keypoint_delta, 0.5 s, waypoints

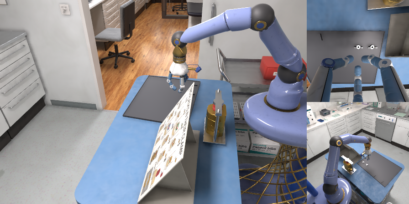R 101 638 1024, 0 100 0, -73 0 -68, 23, tips 0 -20 145, 16 9 145, -16 9 145. Base. Camera 779, -2 57 82, 100 4 0

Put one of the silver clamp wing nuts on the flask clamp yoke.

R501575498505499510491500496t500496501i505503502m495503502
